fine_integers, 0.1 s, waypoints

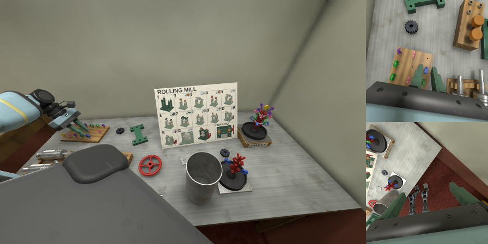R 535 -257 384, 0 0 -100, 0 -100 0, 110. L 230 726 68, 25 -39 -89, -85 -53 -1, 21. Base. Head 36 41. Camera 171 50 524, 61 44 -66, 59 -81 0
53521,-25728,38420,-31414,-29,-34,11000,22999,72573,6835,24972,-13818,6135,2083,0,0,0,6300,7169

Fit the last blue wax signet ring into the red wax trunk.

53515,-25816,38410,-31411,11,-11,11000,22999,72573,6435,24977,-13814,6124,2083,-10,-1,1,6230,7142
